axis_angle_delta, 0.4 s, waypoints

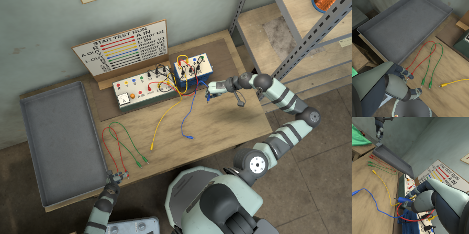R 372 -361 1072, 12 25 -96, 78 57 24, 1, tips 10 30 105, 13 49 106, 5 38 53, -8 36 47. L 429 151 1012, -7 -75 -65, -57 -51 65, 17, tips 13 -19 104, 13 -60 105, 5 -37 62, -8 -34 56. Base. Camera 220 25 2268, 16 -17 -97, -74 -68 0

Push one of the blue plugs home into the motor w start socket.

right position: 6.2 -4.3 5.3; rotation: -0.64 -0.59 0.49 17.2; gripper: 0.0; thumb: 0.4 1.2 -0.4; index: 0.2 -1.3 -0.5; middle: 0.0 0.0 0.1; ring: 0.0 0.0 0.0
left position: 0.0 0.0 0.0; gripper: 1.7; thumb: 0.0 0.0 0.0; index: 0.0 0.0 0.0; middle: 0.0 0.0 0.0; ring: 0.0 0.0 0.0
